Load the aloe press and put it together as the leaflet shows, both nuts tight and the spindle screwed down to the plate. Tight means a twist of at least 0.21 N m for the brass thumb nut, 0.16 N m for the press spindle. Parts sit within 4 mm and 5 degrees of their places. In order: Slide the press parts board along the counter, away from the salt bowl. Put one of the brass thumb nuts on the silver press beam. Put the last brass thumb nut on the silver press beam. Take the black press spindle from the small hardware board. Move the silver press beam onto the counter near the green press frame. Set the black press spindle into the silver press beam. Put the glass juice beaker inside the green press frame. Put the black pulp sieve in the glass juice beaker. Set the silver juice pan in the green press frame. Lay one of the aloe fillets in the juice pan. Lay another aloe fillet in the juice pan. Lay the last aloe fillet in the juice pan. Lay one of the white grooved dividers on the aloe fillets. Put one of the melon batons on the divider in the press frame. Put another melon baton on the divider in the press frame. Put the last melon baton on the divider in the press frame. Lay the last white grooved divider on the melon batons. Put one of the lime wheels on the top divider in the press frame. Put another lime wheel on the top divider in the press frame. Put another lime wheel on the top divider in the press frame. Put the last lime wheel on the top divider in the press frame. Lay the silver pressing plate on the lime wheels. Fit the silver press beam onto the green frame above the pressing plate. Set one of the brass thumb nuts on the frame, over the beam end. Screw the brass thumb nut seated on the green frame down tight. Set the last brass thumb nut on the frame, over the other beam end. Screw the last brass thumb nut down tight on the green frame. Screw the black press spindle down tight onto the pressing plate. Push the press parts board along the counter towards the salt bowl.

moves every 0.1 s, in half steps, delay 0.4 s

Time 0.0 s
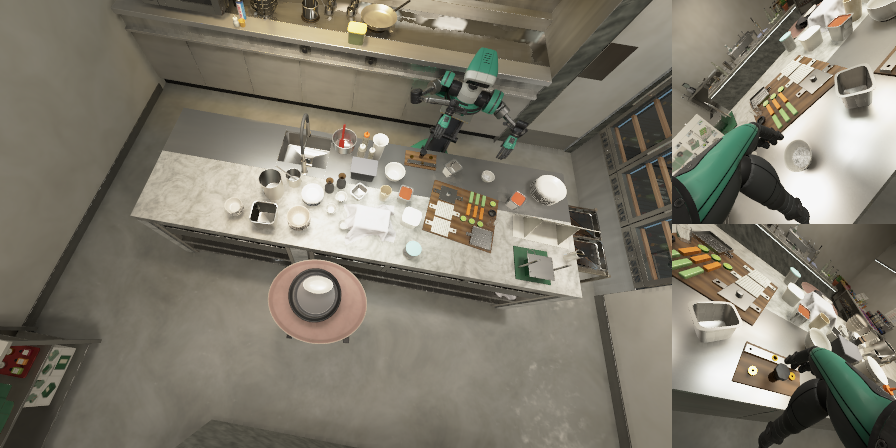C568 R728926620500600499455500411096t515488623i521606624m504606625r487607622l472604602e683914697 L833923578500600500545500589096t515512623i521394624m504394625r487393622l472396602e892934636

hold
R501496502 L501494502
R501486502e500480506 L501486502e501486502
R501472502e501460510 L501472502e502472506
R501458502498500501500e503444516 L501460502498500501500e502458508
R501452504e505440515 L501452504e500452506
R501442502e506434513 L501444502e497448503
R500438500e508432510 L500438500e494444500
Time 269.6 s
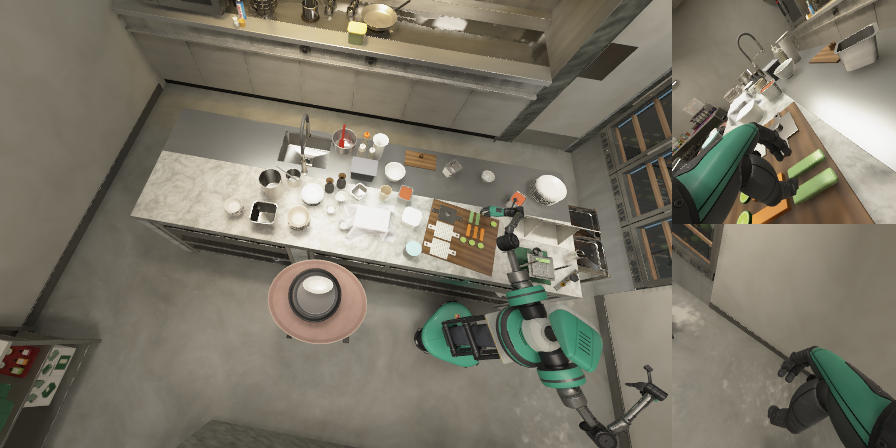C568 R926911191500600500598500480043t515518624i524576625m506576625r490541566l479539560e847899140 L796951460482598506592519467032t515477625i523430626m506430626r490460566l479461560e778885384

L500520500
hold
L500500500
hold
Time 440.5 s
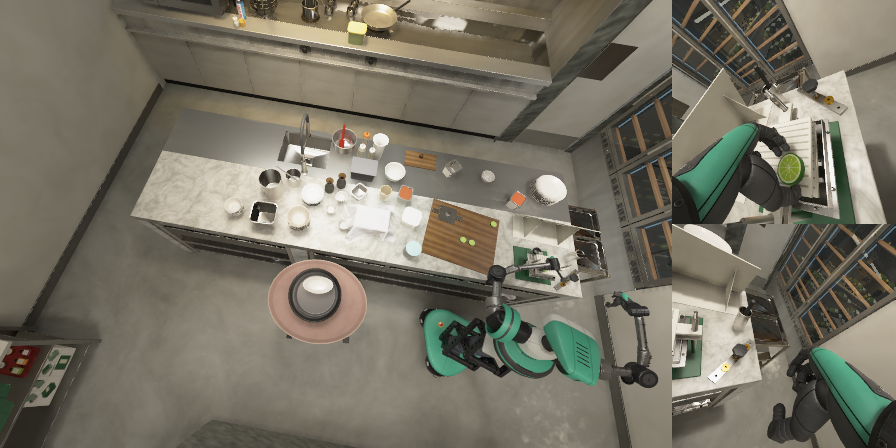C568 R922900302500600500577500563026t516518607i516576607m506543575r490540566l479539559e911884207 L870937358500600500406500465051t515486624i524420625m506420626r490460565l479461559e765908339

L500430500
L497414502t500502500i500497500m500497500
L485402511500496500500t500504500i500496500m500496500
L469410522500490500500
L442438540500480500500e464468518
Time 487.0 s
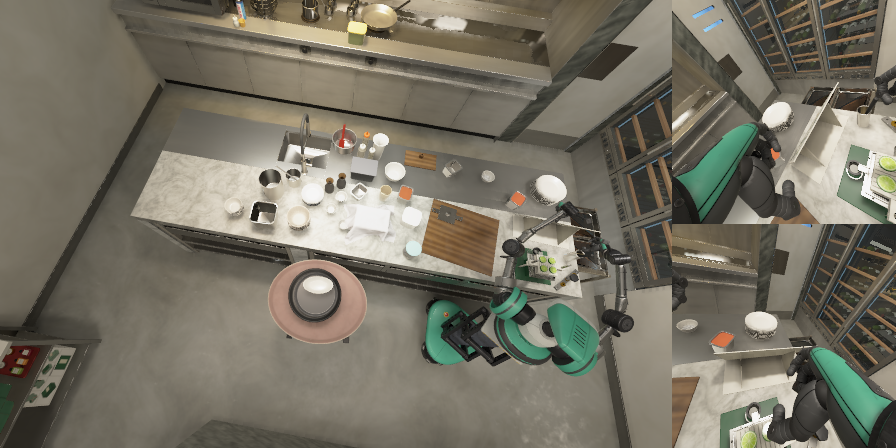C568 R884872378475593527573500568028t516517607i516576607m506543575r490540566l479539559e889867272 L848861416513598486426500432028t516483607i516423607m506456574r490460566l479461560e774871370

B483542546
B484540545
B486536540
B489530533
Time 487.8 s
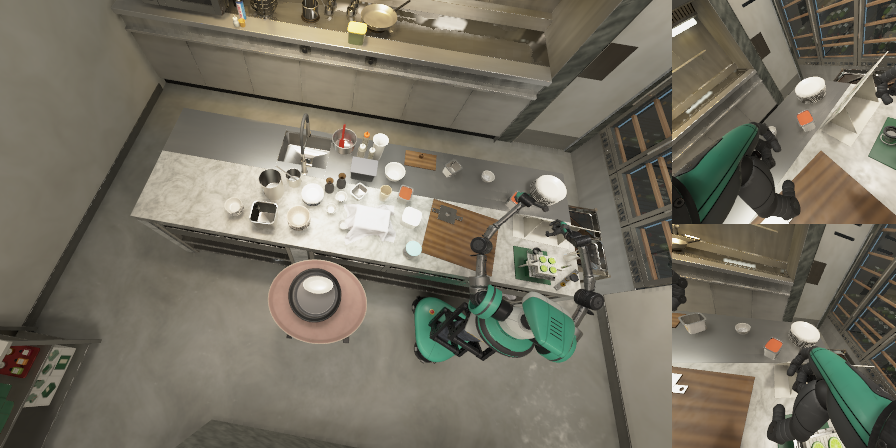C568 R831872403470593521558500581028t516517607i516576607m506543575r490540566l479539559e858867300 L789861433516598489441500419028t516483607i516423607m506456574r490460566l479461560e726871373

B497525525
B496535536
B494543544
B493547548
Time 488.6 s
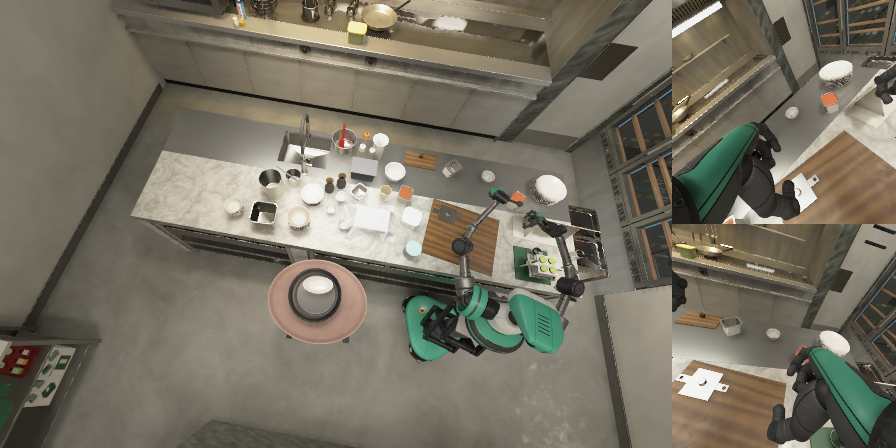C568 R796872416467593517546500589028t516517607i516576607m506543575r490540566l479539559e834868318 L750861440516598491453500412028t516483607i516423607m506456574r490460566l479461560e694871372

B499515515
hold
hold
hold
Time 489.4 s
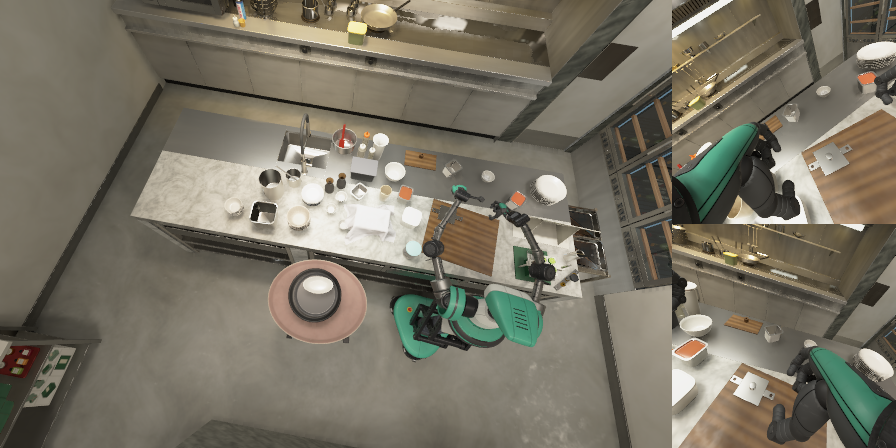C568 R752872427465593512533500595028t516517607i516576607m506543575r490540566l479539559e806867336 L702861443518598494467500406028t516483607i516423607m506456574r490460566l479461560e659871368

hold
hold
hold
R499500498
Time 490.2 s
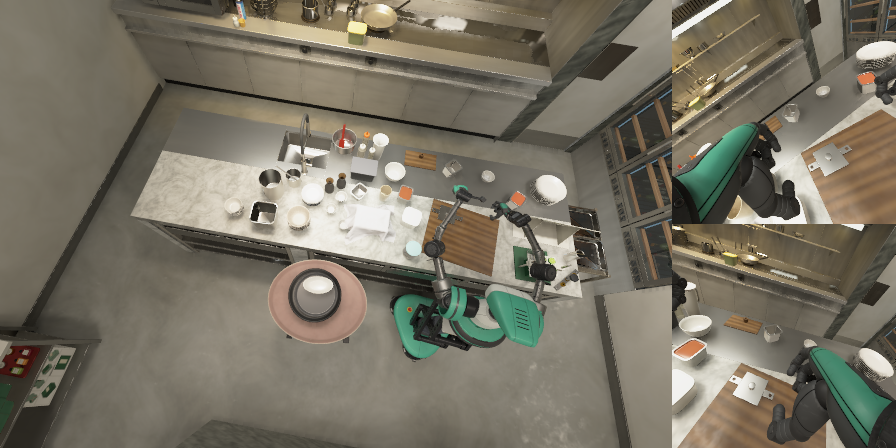C568 R753872427465593512533500594028t516517607i516576607m506543575r490540566l479539559e806868336 L703861443518598494467500406028t516483607i516423607m506456574r490460566l479461560e659871368

R501554502e497574516 L503554503e506564513
R501562502e497580518 L501562502498500501500e504572513
R500550500e497568516 L500550500e506562513
R499542498e498556513 L500542500e504552511
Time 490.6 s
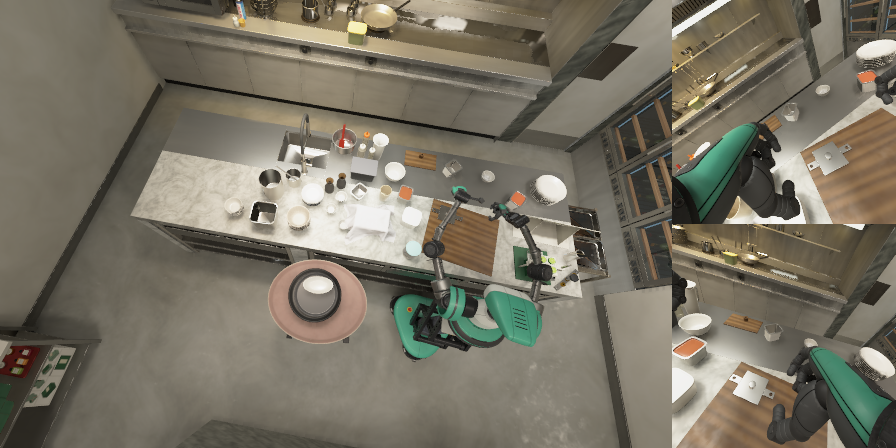C568 R752875426465593512533500594028t516517607i516576607m506543575r490540566l479539559e805874338 L703864443518598494467500406028t516483607i516423607m506456574r490460566l479461560e660876369

R499538498498500501500e497552511 L501538497e503548510
R500538500e495552512 L499538498e503548510
R500534500e497546511 L500534500e505544509
R500532500e501542510 L500532500e503540510
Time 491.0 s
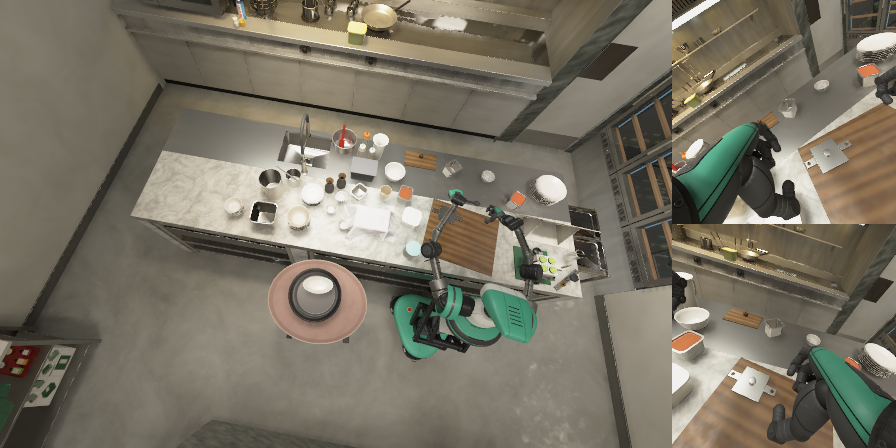C568 R753887427465593512533500594028t516517607i516576607m506543575r490540566l479539559e805889341 L703876444518598493467500406028t516483607i516423607m506456574r490460566l479461560e661889372

R500536500e500548513 L500536500e504546511
R500544500e499560515 L500546500e504556513
R500544500e499560515 L502542499e504552513
R498540501e499554515 L500538500e504548513
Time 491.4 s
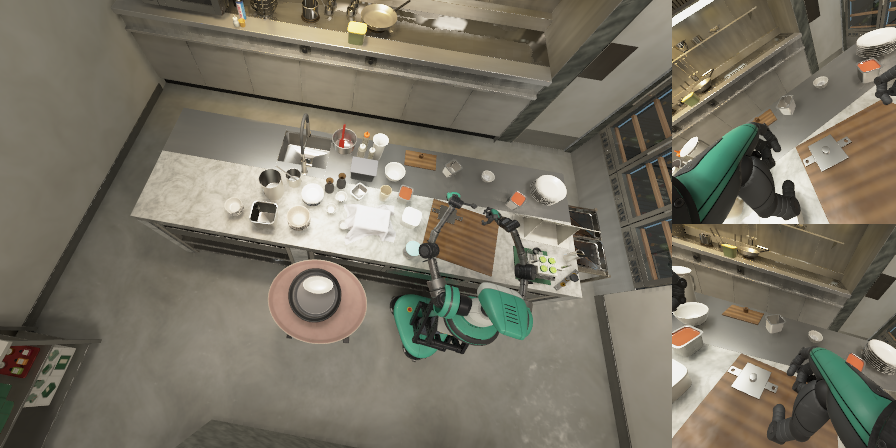C568 R753895427465593511533501594028t516517607i516576607m506543575r490540566l479539559e805900343 L703884444518598493467500406028t516483607i516423607m506456574r490460566l479461560e662899374

R499542498e499558515 L499540498e505552515
R499538496e497558516 L499540498e507552515
R499534498e497554516 L499536498e504548513
R499534498e495554518 L499532498e507548515
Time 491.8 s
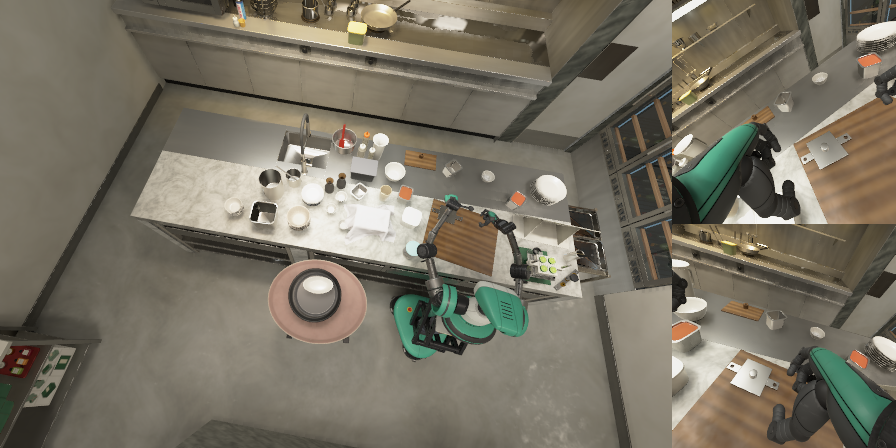C568 R753903427465593511533501594028t516517607i516576607m506543575r490540566l479539559e805911346 L703893444517598493467499406028t516483607i516423607m506456574r490460566l479461560e663909376

R499530498502500499500e491554519 L499530496e512546517
R499516496e488542516 L501516496e512532513
R499502496e488520508 L501500496502500499500e509514508
R498496494e492506502
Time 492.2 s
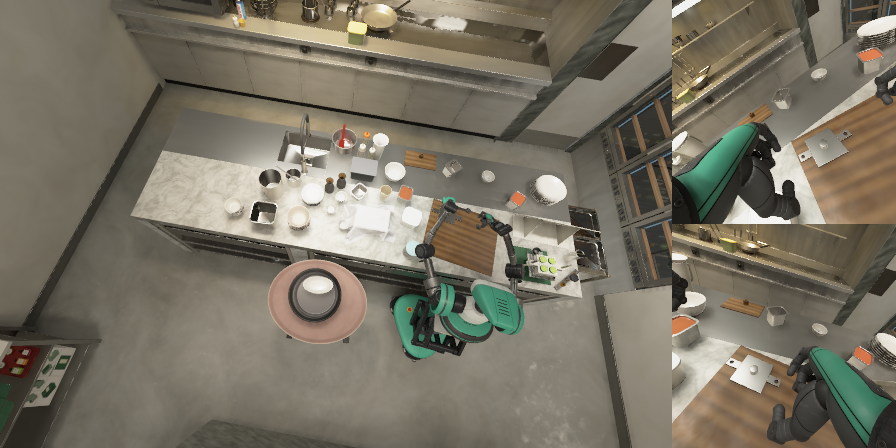C568 R752911427464593511533501594028t516517607i516576607m506543575r490540566l479539559e804922349 L703900444518598494467500406028t516483607i516423607m506456574r490460566l479461560e664919379

hold
hold
hold
L501504502
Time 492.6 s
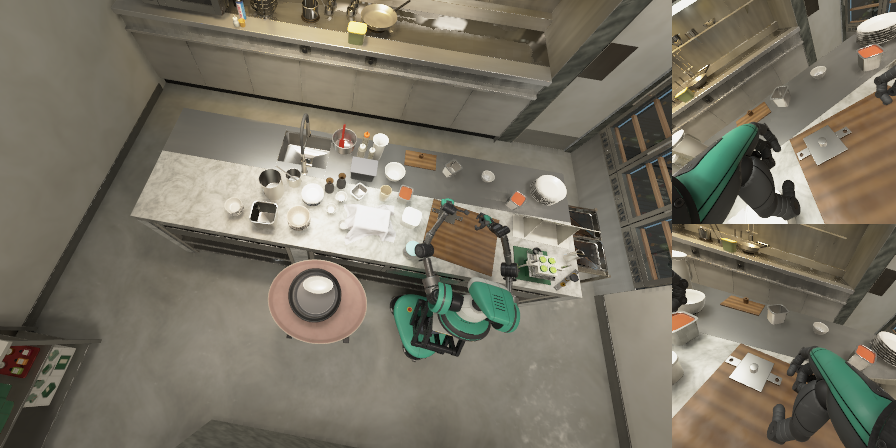C568 R752915427465593512533500594028t516517607i516576607m506543575r490540566l479539559e803930352 L703904444518598494467500406028t516483607i516423607m506456574r490460566l479461560e666926382

E490500
E466500
E438500
E419500
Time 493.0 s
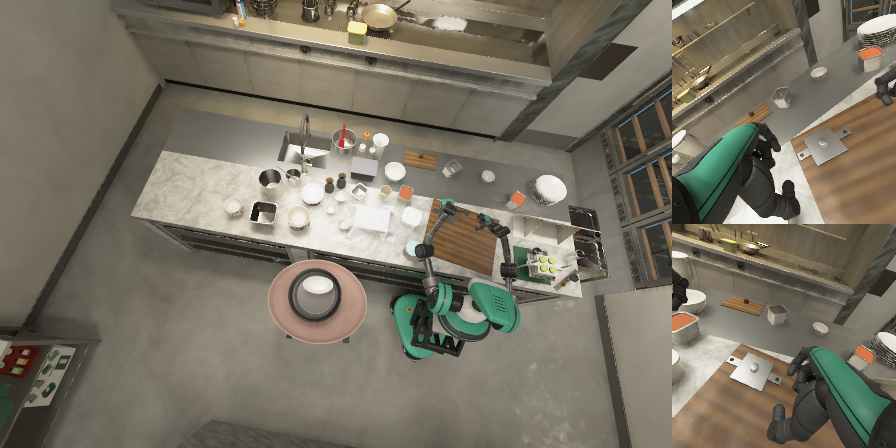C568 R752914426465593512533500594028t516517607i516576607m506543575r490540566l479539559e802930352 L703903443518598494467501406028t516483607i516423607m506456574r490460566l479461560e666926381

E423500
E447500
hold
hold
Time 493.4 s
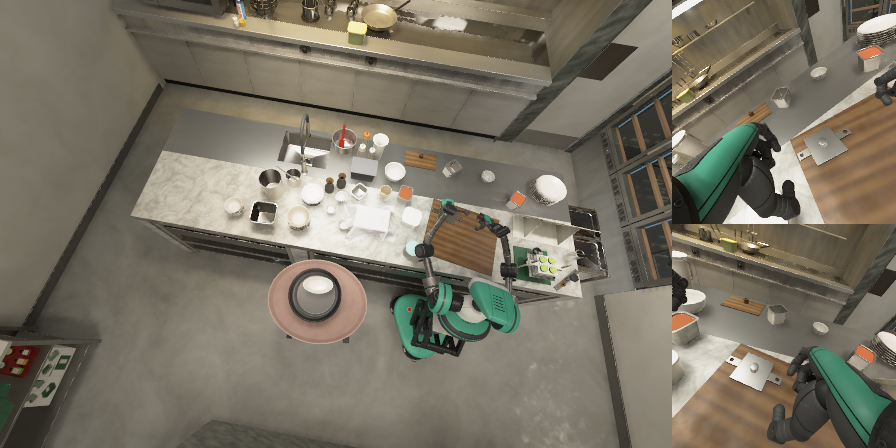C568 R752915426465593512533500594028t516517607i516576607m506543575r490540566l479539559e802930352 L703904443518598494467500406028t516483607i516423607m506456574r490460566l479461560e666926381

hold
hold
hold
hold
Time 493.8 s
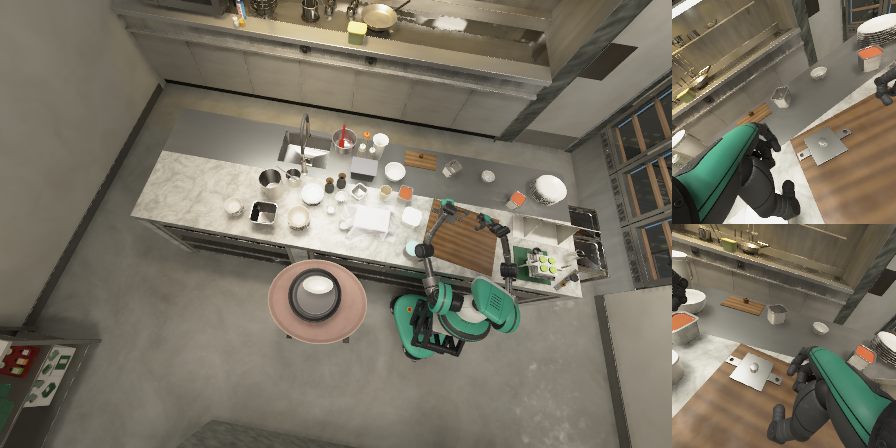C568 R752915427465593512533500594028t516517607i516576607m506543575r490540566l479539559e802930352 L703904443518598494467500406028t516483607i516423607m506456574r490460566l479461560e666926381

hold
Le478490495
Le461480490
Le452474485
Le456472484
Le455470479
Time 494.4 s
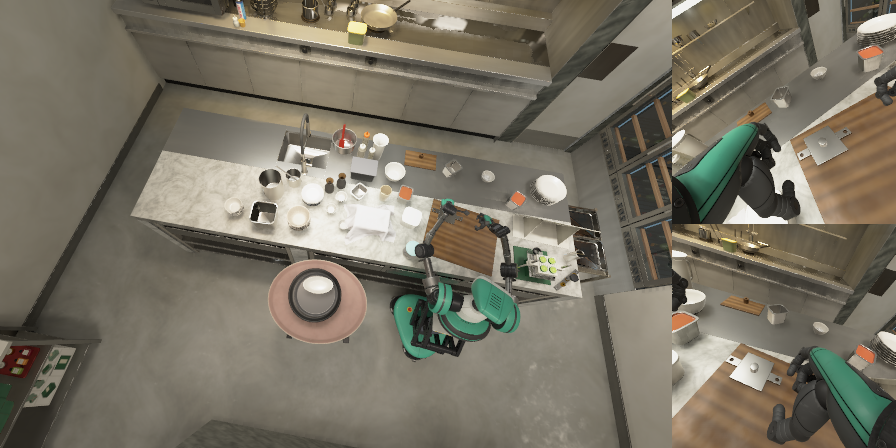C568 R752915426465593512533500594028t516517607i516576607m506543575r490540566l479539559e802930352 L703904443518598494467500406028t516483607i516423607m506456574r490460566l479461560e666926381

Le461468480
Re500500500 Le465466479
Re500502500 Le470466478
Le470466475
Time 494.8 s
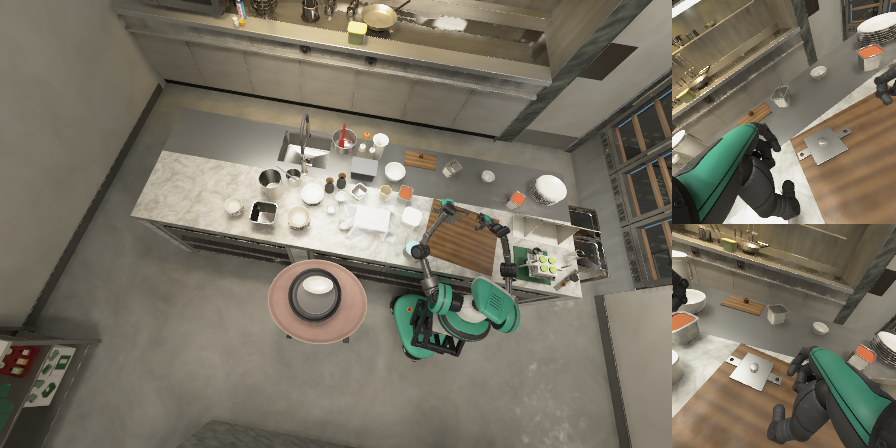C568 R752915426465593512533500594028t516517607i516576607m506543575r490540566l479539559e802930352 L703904443517598494467500406028t516483607i516423607m506456574r490460566l479461560e657922379

Le477464477
Le477466475
L497500500e481466477
Le483460472
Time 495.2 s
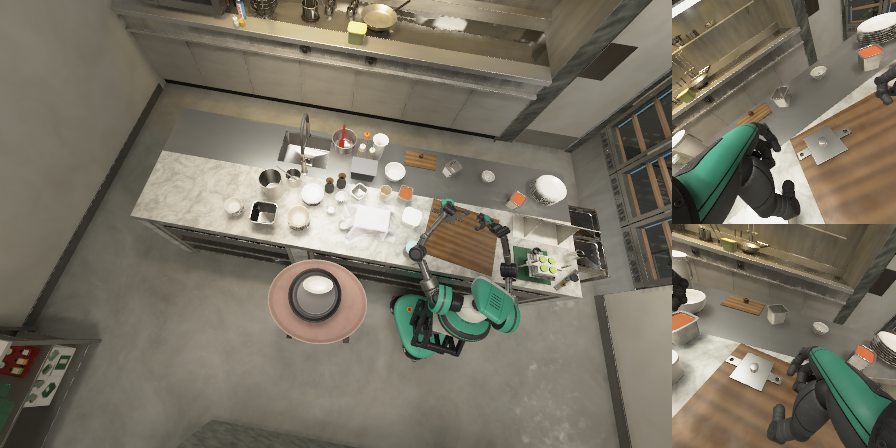C568 R752915426465593512533500594028t516517607i516576607m506543575r490540566l479539559e802930352 L703904443517598494467500406028t516483607i516423607m506456574r490460566l479461560e650915374

Le489464476
Le493464478
L500498500e494464477
Le497460474
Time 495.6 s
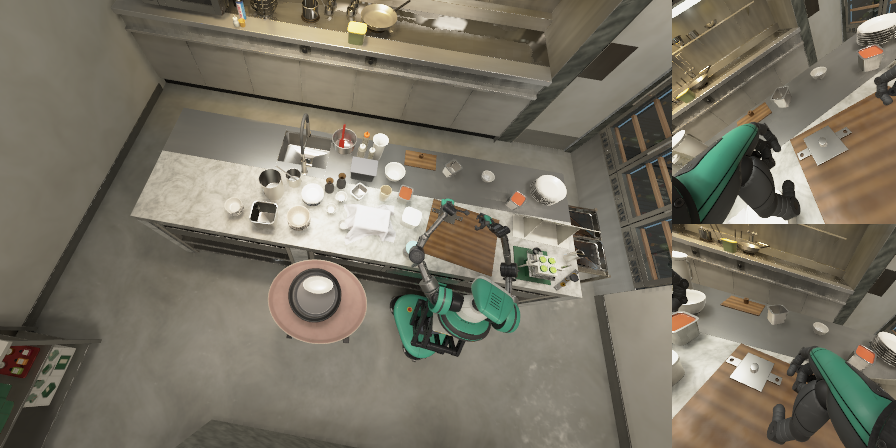C568 R752915427465593512533500594028t516517607i516576607m506543575r490540566l479539559e802930352 L703904443518598494467500406028t516483607i516423607m506456574r490460566l479461560e646908370

Le500466477
hold
hold
L498500501
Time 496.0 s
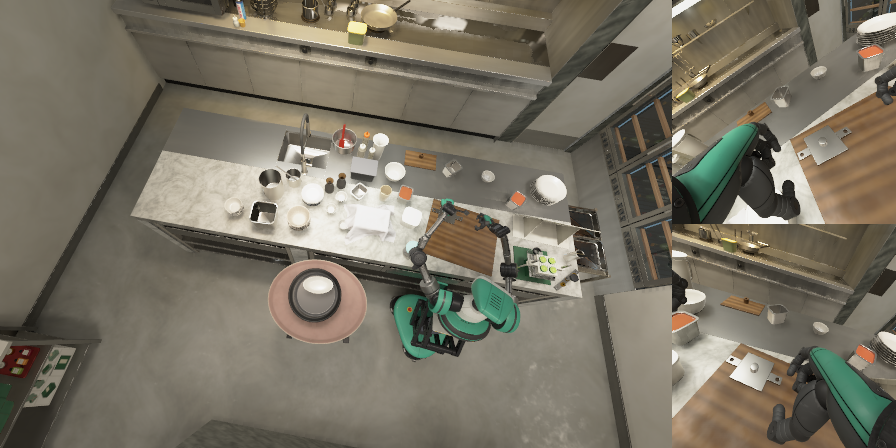C568 R752915427465593512533500594028t516517607i516576607m506543575r490540566l479539559e802930352 L703904443518598494467500406028t516483607i516423607m506456574r490460566l479461560e644901365

hold
hold
R503512510e509498498 L503514508501500502500
R507528522e519498495 L508534519
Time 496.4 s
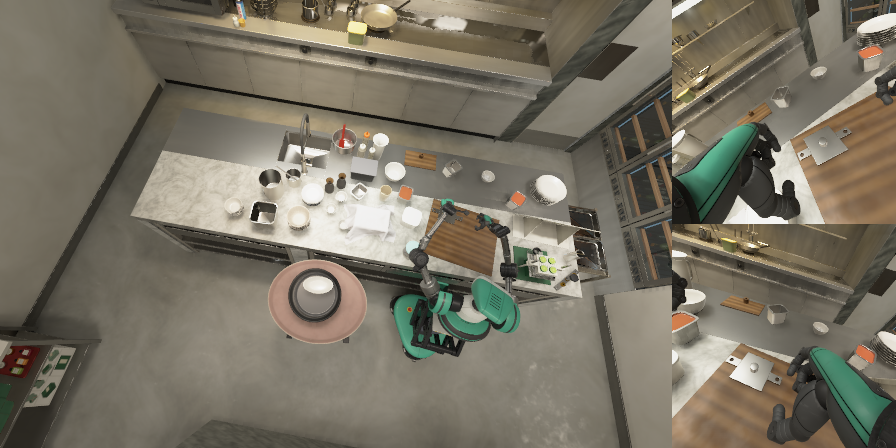C568 R752915426465593512533500594028t516517607i516576607m506543575r490540566l479539559e802930352 L703904443518598494467500406028t516483607i516423607m506456574r490460566l479461560e644896362

R514546537e523502494 L511558537
R517558548e519510495 L516576549
R518572558e509520498 L516590556
R519578562 L517596560
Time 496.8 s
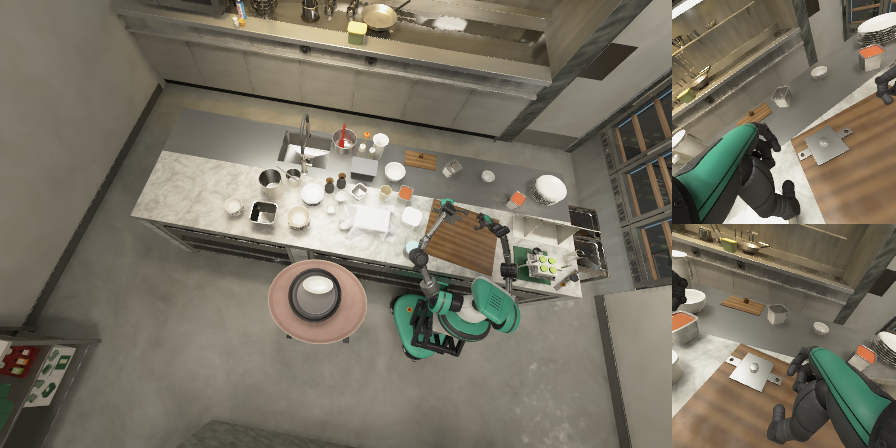C568 R752915427465593512533500594028t516517607i516576607m506543575r490540566l479539559e802930352 L703905444518598494467500406028t516483607i516423607m506456574r490460566l479461560e644897362

R520580563 L517596560500500500500
R520580563502500499500 L517598560
R520580563 L520596561e539536533
R519580562 L519596562e545536531
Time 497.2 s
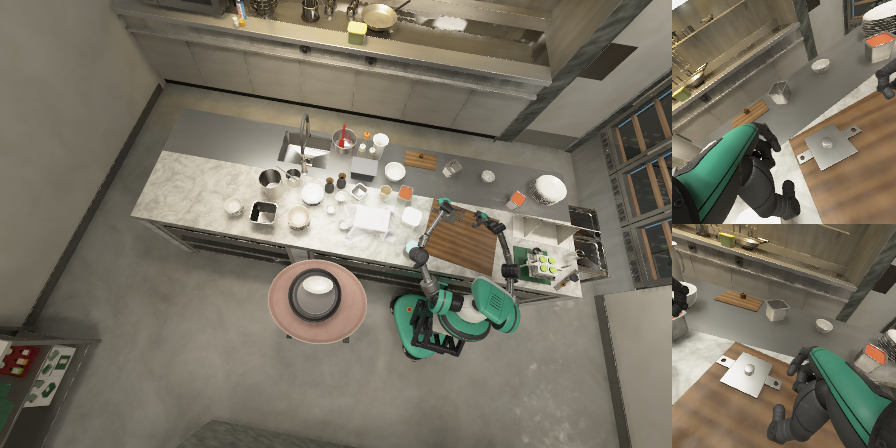C568 R755927436465593512533501594028t516517607i516576607m506543575r490540566l479539559e806932351 L706919453517598494467500406028t516483607i516423607m506456574r490460566l479461560e646901366

R518580558 L519596559
R516580549 L515596552
R511580533 L510594535
R504574515 L505586519
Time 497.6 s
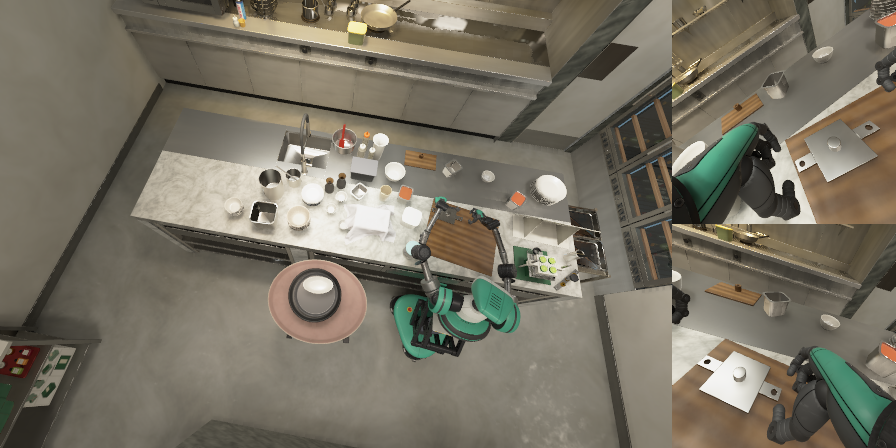C568 R760945450465593511532501595028t516517607i516576607m506543575r490540566l479539559e803937352 L710941467517598493467499406028t516483607i516423607m506456574r490460566l479461560e653908373

R501558504 L502568506
R500540500 L501546502
R499520498 L500524500
hold
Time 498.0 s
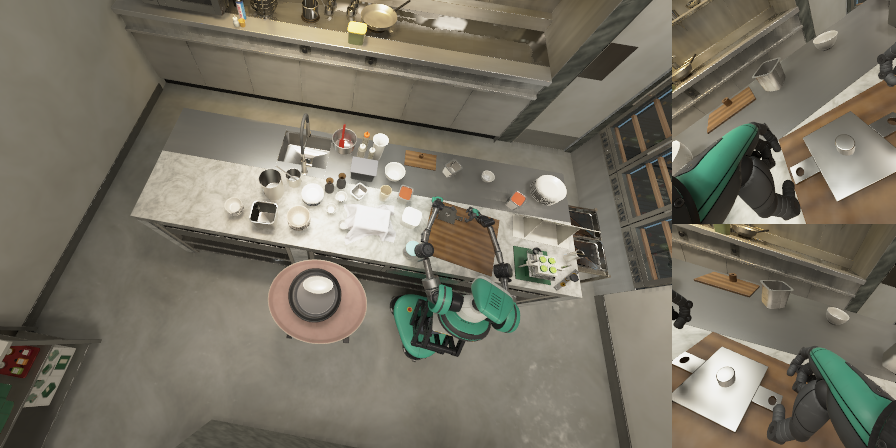C568 R762959459465593511532501595028t516517607i516576607m506543575r490540566l479539559e798941353 L713958475517598493467499406028t516483607i516423607m506456574r490460566l479461560e662918379

hold
hold
hold
hold
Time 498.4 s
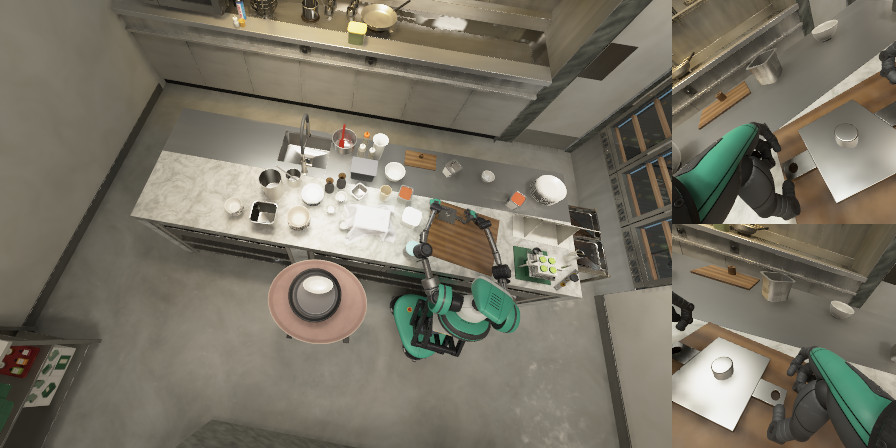C568 R762969459465593512533500594028t516517607i516576607m506543575r490540566l479539559e799946352 L713969477517598494467500405028t516483607i516423607m506456574r490460566l479461560e661922380

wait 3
R500514500 L500512500500502500500
R500528500 L498524501e504504502
R501540502 L500532503
R501536502501502502500 L500528503
R500536500 L500530500499500498500
R500526500 L500524500
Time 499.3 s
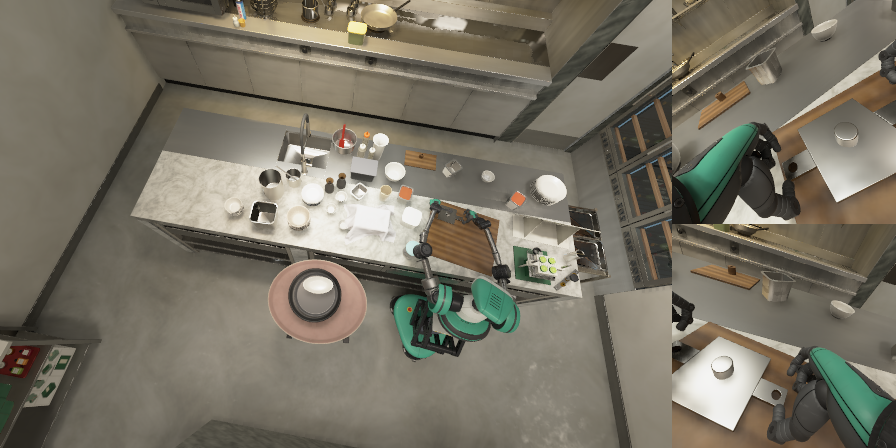C568 R762969459465593512533500594028t516517607i516576607m506543575r490540566l479539559e799946352 L713969477517598494467500406028t516483607i516423607m506456574r490460566l479461560e661923380

R500516500 L500512500
Rt499500500 L499504498
hold
Rt499503500i500497500 Lt500497500i500503500
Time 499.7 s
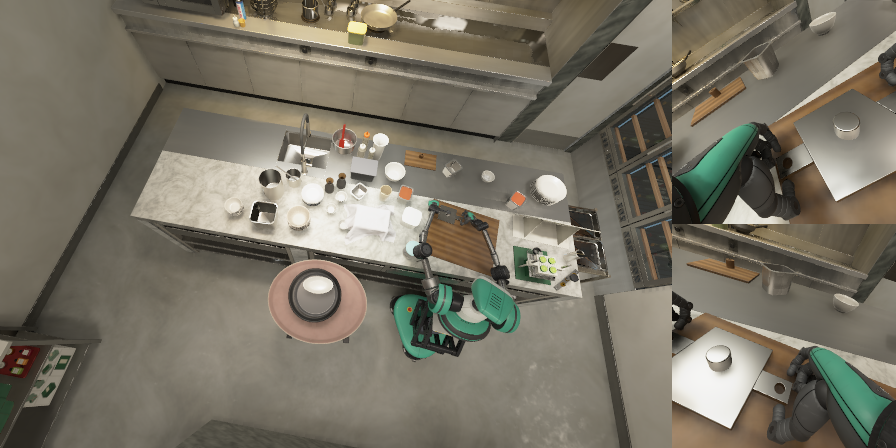C568 R762978460465593513533500594028t516517607i516576607m506543575r490540566l479539559e799950351 L713976477518598493467500406028t516483607i516423607m506456574r490460566l479461560e662925380

Rt500505500i501495500 Lt501495500i501505500
hold
Rt500504500i501495500 L501500502t501497500i501505501
R500504500i500495500 Li500505501
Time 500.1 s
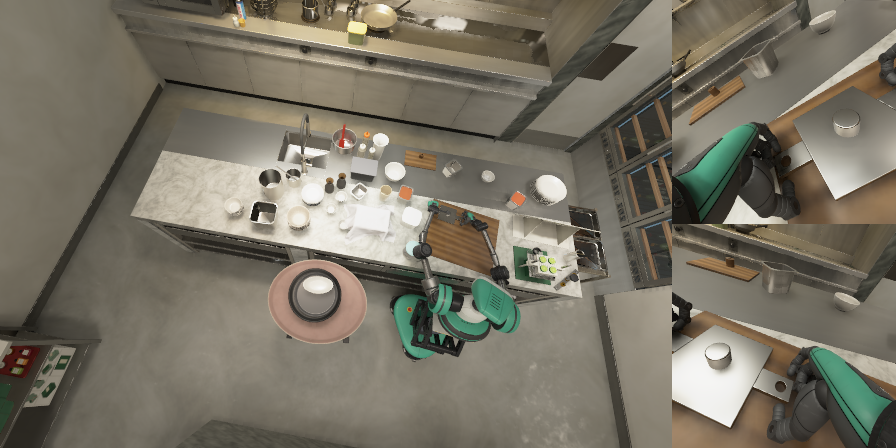C568 R762978460465593513533500594027t517518607i516576607m506543575r490540566l479539559e799951351 L712977477518598493467500406028t516483607i516424607m506456574r490460566l479461560e662926381

Ri500495500 Lt500499500i500505500
Rt499497500i499500500 Lt499502500i500502499
Rt499503499i501496498m500500499r500500499l500500499 Lt500496498i501507496m500500498r500500498l500500498
Rt500511497i502489495m500500497r500500497l501500498 Lt501488495i503513493m501500497r500500497
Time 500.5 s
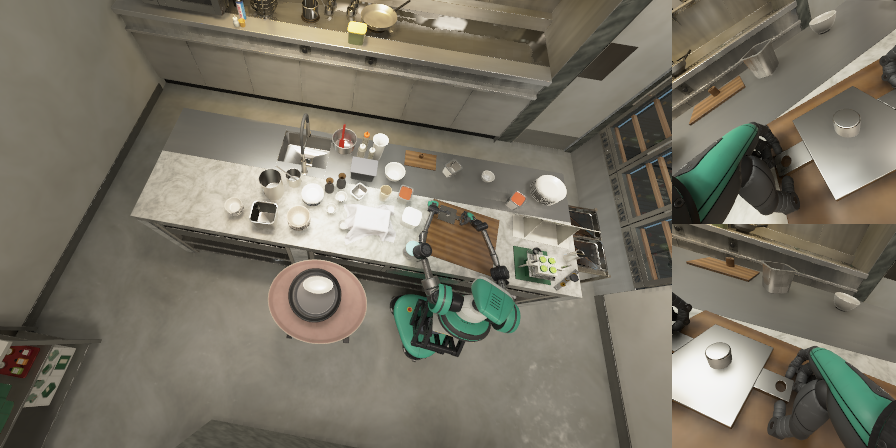C568 R762978460465593513533500594020t517522606i517570607m506543575r490540566l479539559e799951351 L713977477518598493467500406020t517477607i517430608m506456574r490460566l479461560e662926381

Rt501518494i504483491l501500497 Lt501482494i503517491m501500497l501500497
Rt501517495i503484492m500500497r500500497 Lm500500497r500500497
Rt501519494i503481491m500500497r500500497l501500497 Lt502481493i504520491m500500497r500500497l501499497
Rt500519493i502480490m500500497r500500497 Lt502480492i504520490m500500497r500500497
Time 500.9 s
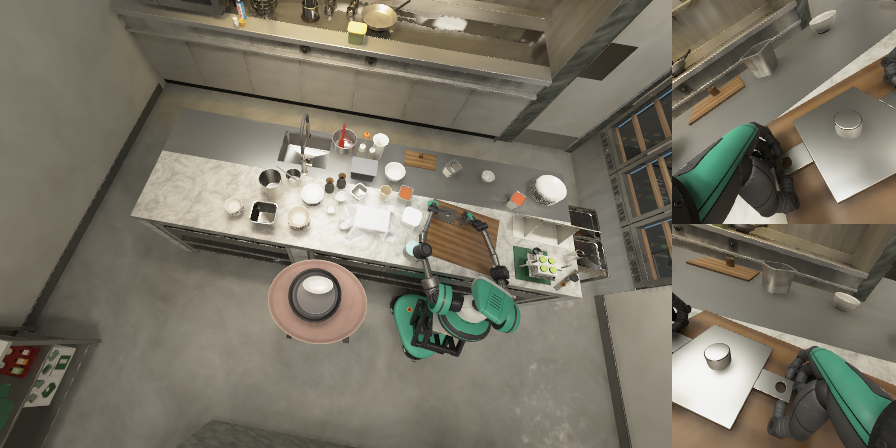C568 R762979460465593513534500594017t517523605i517567607m506543574r490540565l479539559e799951351 L713978477518598493467500406017t517477606i517433607m506457573r490460565l479461558e662926381

Rm500500497r500500497l500501498 Lm500500497r500500497l500500498
Rm500500497r500500497l500500498 Lm500500497r500500497l500500498
hold
Rt501519492m500500497r500501498l500501498e508490501 Lm500500497r499499498l500499498
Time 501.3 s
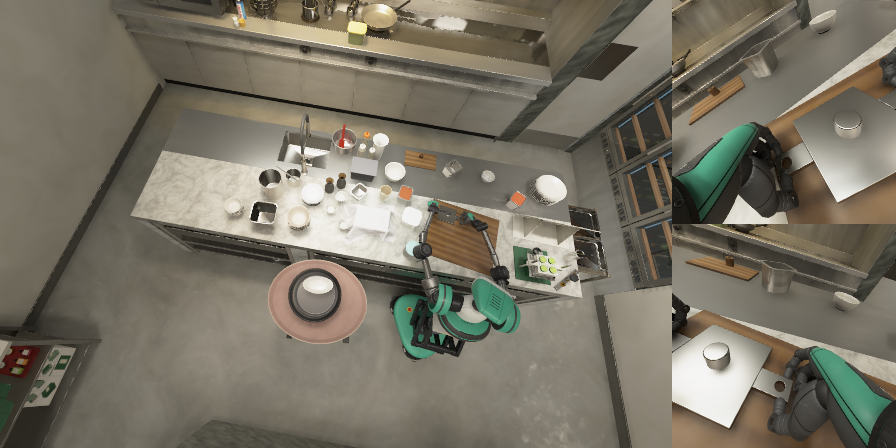C568 R763979460465593513534500594016t519524606i523567608m506543570r490540561l479539555e799951351 L712977477518598493467500406016t517476607i517433608m506456569r490460561l479460555e662926381

Re515478503
R500504500499498498500e518472503
Rt502519492m500501498r499501499l500501499e517470502 Lm500499499r500499499l500499499
Re517468502
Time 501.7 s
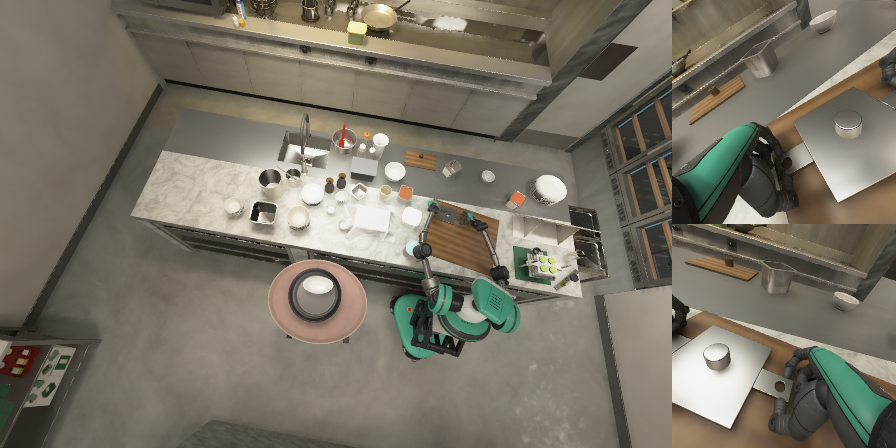C568 R762978460465593513534500594015t518525607i521567608m506544566r491540558l479539553e799951351 L712977477518598493467500406016t517476607i517433608m506456566r491460558l479460553e662926381

R500506500e514466502
Rr500502499l500501500e511468501 Lr500498499
Re507472499
hold
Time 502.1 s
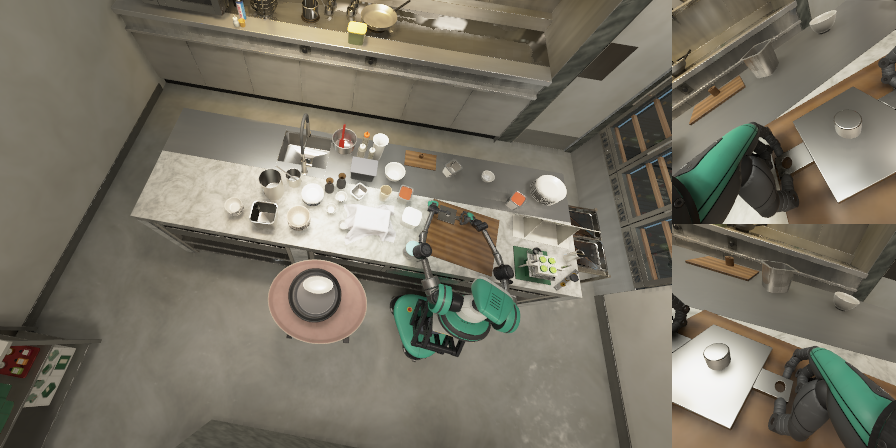C568 R762978460465593512534500594016t518525607i521567608m506544563r490541557l479541551e802946351 L712977477518598493467500406016t517476607i517433608m506456563r490459557l478459551e662926381

hold
hold
R500488500 L503484500
R499470498 L500466497
